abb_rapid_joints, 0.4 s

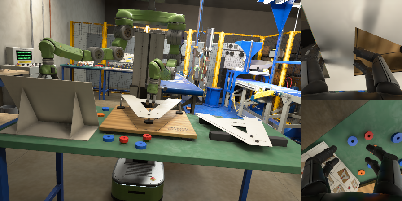R joints 42 22 50 30 135 127 -57, 483 -563 159, 0 0 -100, -86 51 0, 72, tips 18 -44 147, 18 44 147, -18 44 147, -18 -44 147. L joints -19 -16 56 67 120 157 -47, 404 51 99, -19 -6 -98, 98 -4 -19, 66, tips 19 -1 138, 18 -83 142, -18 -81 143, -18 -2 139. Torso joints 833. Base. Camera 1656 54 402, -98 0 -21, -2 100 8
T_ROB_R: MoveAbsJ [42.4,22.1,50.1,29.6,135.1,126.9,-56.9], vmax, fine, tool0;
T_ROB_R: g_MoveTo 72.3;
T_ROB_R: Set_thumb [18.2,-44.2,147.0];
T_ROB_R: Set_index [18.4,44.1,146.6];
T_ROB_R: Set_middle [-18.4,43.8,146.7];
T_ROB_R: Set_ring [-18.4,-44.0,146.5];
T_ROB_L: MoveAbsJ [-19.3,-16.1,56.1,67.2,120.3,156.8,-47.4], vmax, fine, tool0;
T_ROB_L: g_MoveTo 65.9;
T_ROB_L: Set_thumb [18.6,-0.7,137.8];
T_ROB_L: Set_index [18.4,-82.6,142.2];
T_ROB_L: Set_middle [-18.4,-80.8,142.9];
T_ROB_L: Set_ring [-18.4,-1.9,139.0];
Set_torso [832.6];
Set_base [0.0,0.0,0.0];

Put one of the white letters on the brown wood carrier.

T_ROB_R: MoveAbsJ [42.5,21.9,50.4,29.7,135.0,127.0,-57.0], vmax, fine, tool0;
T_ROB_R: g_MoveTo 72.1;
T_ROB_R: Set_thumb [18.2,-44.1,147.0];
T_ROB_R: Set_middle [-18.4,44.1,146.7];
T_ROB_R: Set_ring [-18.4,-43.8,146.5];
T_ROB_L: MoveAbsJ [-19.5,-16.9,54.7,68.4,124.8,151.1,-42.6], vmax, fine, tool0;
T_ROB_L: g_MoveTo 50.9;
T_ROB_L: Set_thumb [18.4,-15.2,127.9];
T_ROB_L: Set_index [18.4,-68.0,148.6];
T_ROB_L: Set_middle [-18.4,-64.3,149.0];
T_ROB_L: Set_ring [-18.4,-11.1,132.9];
